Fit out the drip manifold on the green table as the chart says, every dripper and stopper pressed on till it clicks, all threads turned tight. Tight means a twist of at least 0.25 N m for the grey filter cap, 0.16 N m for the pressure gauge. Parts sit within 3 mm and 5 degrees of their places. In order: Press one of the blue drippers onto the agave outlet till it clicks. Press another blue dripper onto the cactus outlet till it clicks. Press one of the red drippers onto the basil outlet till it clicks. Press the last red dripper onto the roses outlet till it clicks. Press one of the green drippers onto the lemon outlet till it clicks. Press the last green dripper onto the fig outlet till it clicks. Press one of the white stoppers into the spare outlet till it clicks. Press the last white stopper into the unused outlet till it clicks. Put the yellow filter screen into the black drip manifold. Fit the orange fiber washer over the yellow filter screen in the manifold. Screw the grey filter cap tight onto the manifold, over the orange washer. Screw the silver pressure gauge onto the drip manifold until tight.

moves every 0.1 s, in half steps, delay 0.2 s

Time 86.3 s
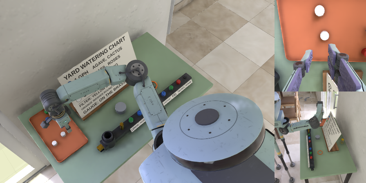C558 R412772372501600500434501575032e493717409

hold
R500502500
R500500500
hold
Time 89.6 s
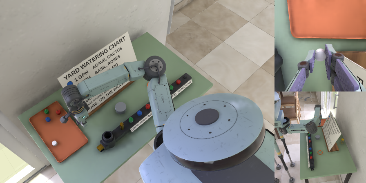C558 R435773380499600500434499575020e515717416

R596486534
R598486534
R598486534
R598486536
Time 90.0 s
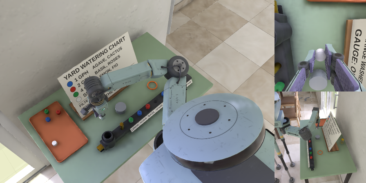C558 R456769388499600500434499575020e539717416

R598486536
R600486536
R598486534e598500447
R596486535e596486434
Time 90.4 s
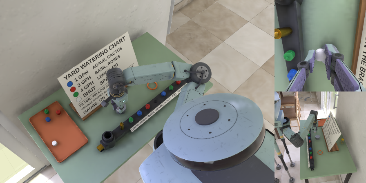C558 R478766396499600500434499575020e563722411

R596486535e591480423
R598488536e586490420
R598492534e574488417
R594500533e565500423
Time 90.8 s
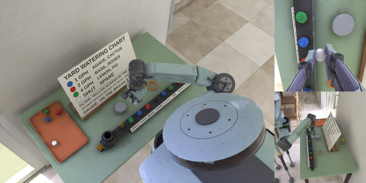C558 R499763404499600500434499575020e585721397

R582512529500500498500e552514439
R559524522e534500449
R531526511e518490466
R512520504e506496487
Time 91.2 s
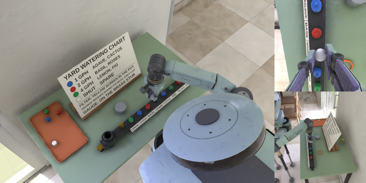C558 R518764410499600499434500575020e601722381

R502512502
R502506500
hold
hold
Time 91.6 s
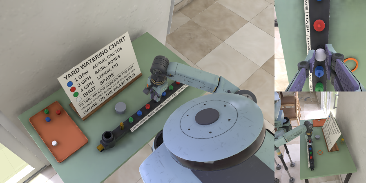C558 R521768411500600500434500575020e603721377

hold
R498502498
R499506496
R500512498
R500518500
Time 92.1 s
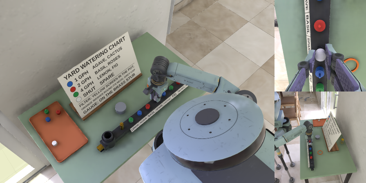C558 R521769411500600500434500575020e603721376

R500520500
R500520500
R500520500
R500524500
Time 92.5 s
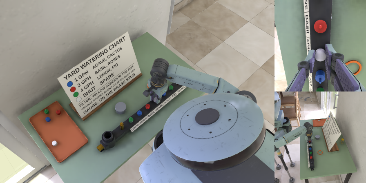C558 R521772411500600500434500575020e604723377

R500526500
R498522500
R498508500
R498496500
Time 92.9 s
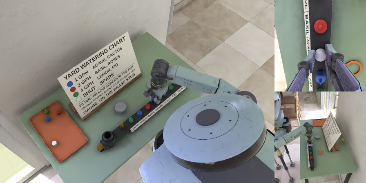C558 R521772411500600500434500575020e604723377

R498492500
hold
hold
R498492500502498500512
hold
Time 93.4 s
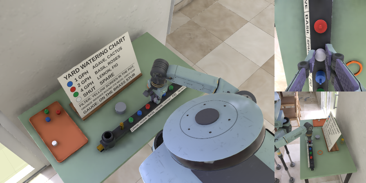C558 R521772411500600500434501575020e604723377

R500494500500500500500
hold
hold
hold
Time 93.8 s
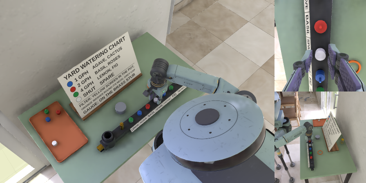C558 R521771411500600500434500575032e604723377

R498490500
R498472500
R481464493
R451468480
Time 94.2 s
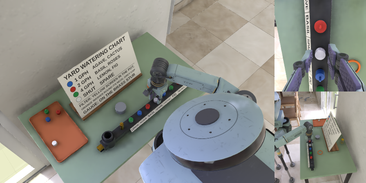C558 R521770411500600500434500575032e604722377

R426478468
R413486462e444454548
R405492461e433470562
R403496460500500502500e423492575
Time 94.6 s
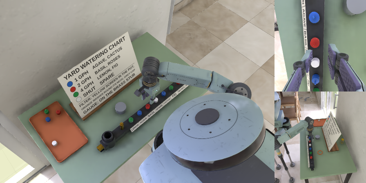C558 R509764406501600500434500575032e597716382

R405498461e417506578
R403500458e407504574
R405504461e401494559
R403504460e394504558
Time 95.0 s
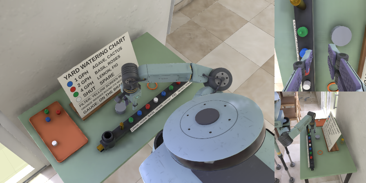C558 R488763396501600500434500575032e580712398

R403506460e388508553
R405508461e385520548
R405508461e385512534
R405510461
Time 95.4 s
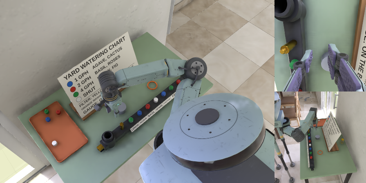C558 R467764387501600500434500575032e556712410

R405508461e387504510
R405510459e385522510
R407512461e393514499
R403510460e395504487
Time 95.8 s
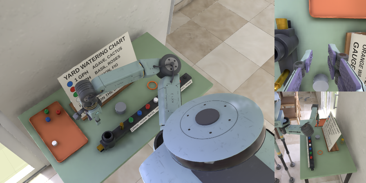C558 R446766378501600500434501575032e530713416

R403510460e400498478
R405510461
R405512463
R405514463
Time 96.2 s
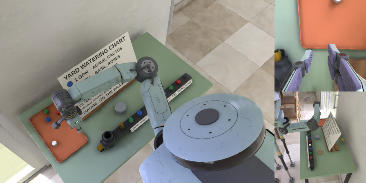C558 R424768369501600500434501575032e506715413

R411518463
R420524469
R441526478
R463526488
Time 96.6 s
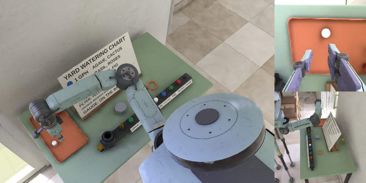C558 R405771360501600500434501575032e485716405

R484520497
R494510499
hold
hold
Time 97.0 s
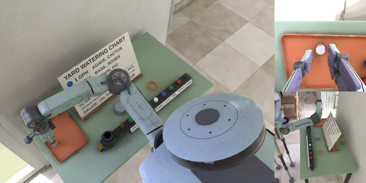C558 R398776358500600500434500575032e477719400

R502500502
hold
hold
hold
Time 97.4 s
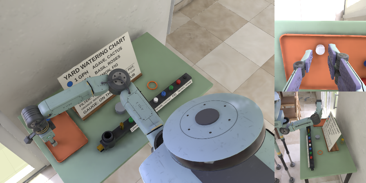C558 R398776358500600500434500575032e477719400

R500500502
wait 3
R500510500
R502522498
R502528498
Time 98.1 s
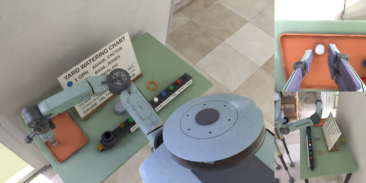C558 R398776358500600500434500575032e477719401

R500528500
R500524500
R500518500
hold
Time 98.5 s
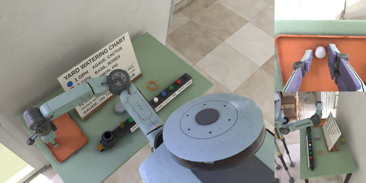C558 R398782358500600500434500575032e477722401

R500502500
hold
hold
hold
hold
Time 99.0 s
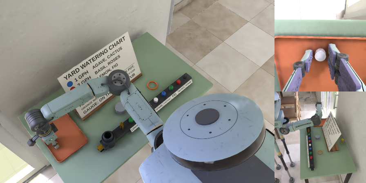C558 R398784358500600500434500575032e477723402

R498500500
hold
hold
hold
R500500500500500500468
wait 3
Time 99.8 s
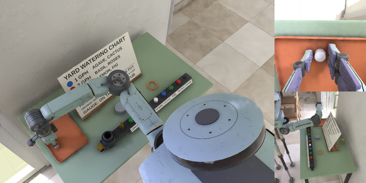C558 R398784358500600500434500575032e477723401

hold
hold
hold
hold
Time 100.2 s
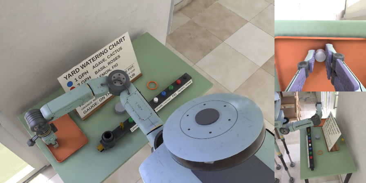C558 R398784358500600500434500575021e477723401

R502490500
R502472500
R517462509
R545466523
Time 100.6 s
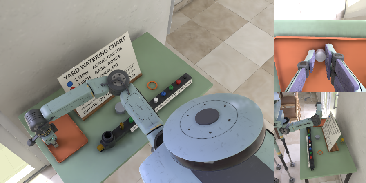C558 R398784358500600500434500575020e477722401

R569474537
R582484545
R589490549
R591492549
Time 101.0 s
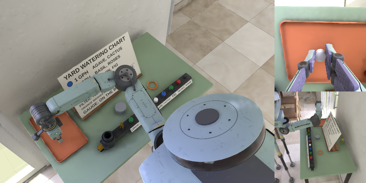C558 R406776362499600500434499575020e486718406

R593492549
R593492549
R589490549
R589490549
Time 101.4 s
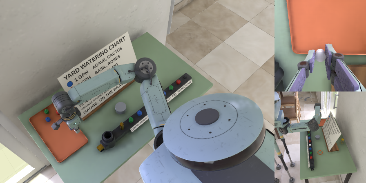C558 R426774373499600500434499575020e508717414

R589492549
R589492549
R589492549
R589490549
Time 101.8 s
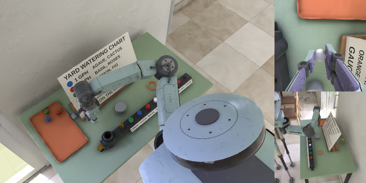C558 R446772384499600500434499575020e531718417

R591490549
R591492549
R591492549
R589490551e594496454
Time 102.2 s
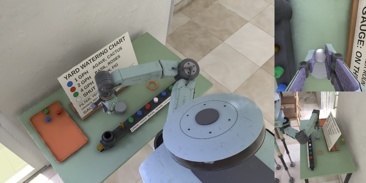C558 R466770395499600500434499575020e554721415

R589490551e589490447
R590490547e581502448
R591492549e579490438
R589492549e569488438
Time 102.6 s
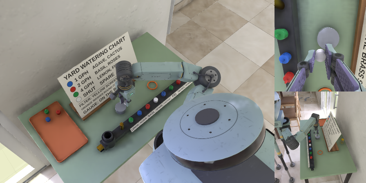C558 R486768406499600500434500575020e575723406

R587490548e559500445
R591490551e554488438
R589490549e546490442
R588490546e538504453
